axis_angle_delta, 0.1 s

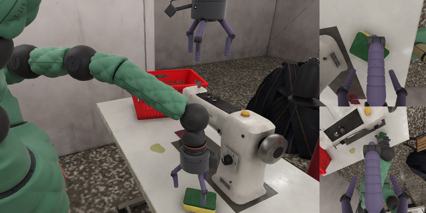R 553 -296 1201, 0 0 -100, 0 -100 0, 102. L 502 -354 814, 5 -5 -100, -98 -22 -3, 102. Camera 137 -730 1329, 49 77 -42, 84 -54 0

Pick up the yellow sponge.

right position: 0.0 0.1 0.0; rotation: -0.80 -0.60 0.08 0.1
left position: 0.1 -0.8 -0.4; rotation: -0.87 -0.35 -0.35 0.5
